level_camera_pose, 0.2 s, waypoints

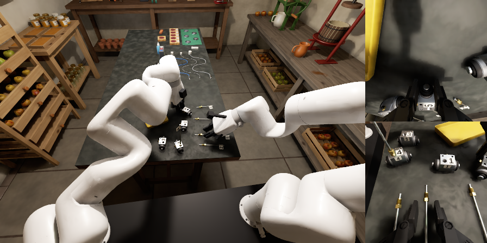R 127 626 448, -70 71 2, 2 0 100, 30. L -13 627 618, 20 97 -14, 54 0 84, 29. Camera 661, 0 77 63, 100 0 0
R532656362430571502502500600030 L497657405520597486554500584029

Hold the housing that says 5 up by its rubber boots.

R532658362430571501502500600030 L497658405520597487554500584029
